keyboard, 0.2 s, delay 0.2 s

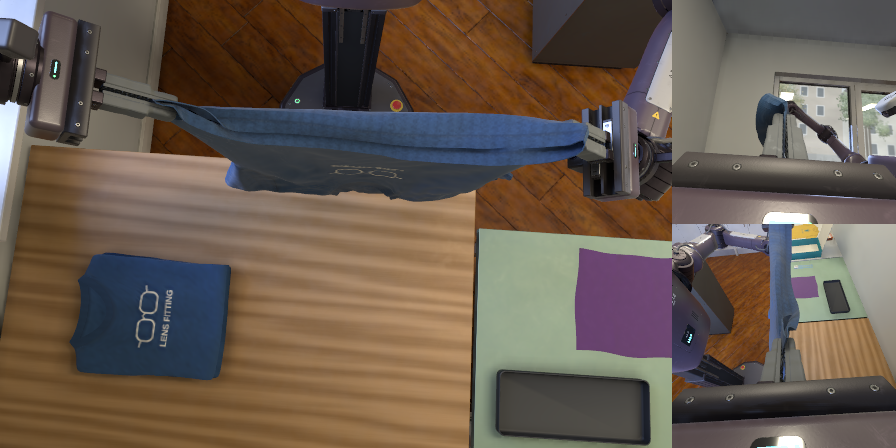R -181 520 202, 80 60 -4, -5 1 -100, 3. L 263 538 179, -80 -60 5, 5 1 100, 3. Base. Camera 2074, 1 99 14, 100 -1 0

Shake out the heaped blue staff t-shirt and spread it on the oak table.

R> d2 f12 w13 x3 L> d2 f12 w14
